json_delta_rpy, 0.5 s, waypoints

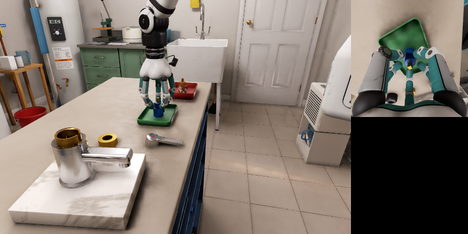R 636 -18 54, 0 0 -100, -60 80 0, 40, tips 0 -28 147, 26 -8 147, 16 22 147, -17 23 147, -25 -8 147. Base. Camera 150 504 333, 56 -71 -43, -79 -61 -1

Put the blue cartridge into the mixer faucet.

{"arm": {"position": {"x": -0.3, "y": 0.7, "z": -4.4}, "rotation": {"roll": 0.1, "pitch": -0.1, "yaw": 0.0}, "grip": 0.13, "thumb": {"thumb_x": 0.0, "thumb_y": 9.5, "thumb_z": 0.0}, "index": {"index_x": -10.8, "index_y": 3.6, "index_z": -0.8}, "middle": {"middle_x": -7.1, "middle_y": -9.1, "middle_z": -0.8}, "ring": {"ring_x": 6.5, "ring_y": -9.0, "ring_z": -0.9}, "little": {"little_x": 10.9, "little_y": 3.6, "little_z": -0.8}}}
